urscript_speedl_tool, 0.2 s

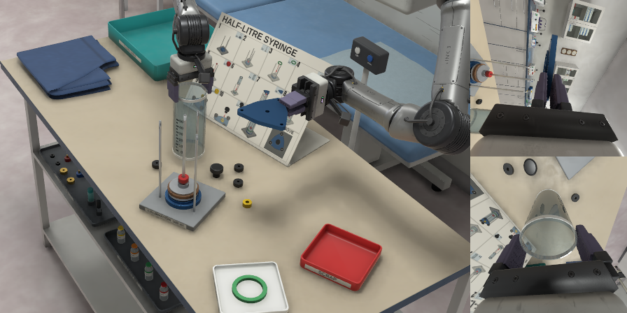R -55 973 1593, 0 100 0, -85 0 -52, 86. L 177 886 1405, -76 0 -65, 0 -100 0, 10. Base. Camera 1191, 4 59 80, 100 -6 0

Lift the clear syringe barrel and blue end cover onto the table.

speedl(in_tool([0.001, -0.002, 0.076, 0.00, 0.00, 0.00]), a=5) # right
rq_move(54) # right
speedl(in_tool([0.000, 0.000, 0.000, 0.00, 0.00, 0.00]), a=5) # left
rq_move(255) # left
set_base([0.000, 0.000, 0.00])
